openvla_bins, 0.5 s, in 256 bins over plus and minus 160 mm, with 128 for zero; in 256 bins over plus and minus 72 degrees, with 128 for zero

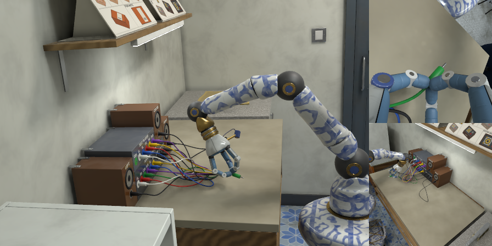R 168 179 1480, 49 87 -9, -25 4 -97, 2, tips 0 -10 132, 6 3 129, -8 6 132. Base. Camera 687, -8 -95 -30

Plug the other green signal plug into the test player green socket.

126 123 124 129 128 129 0 128 129 127 127 128 128 129 128 128 128 128 128
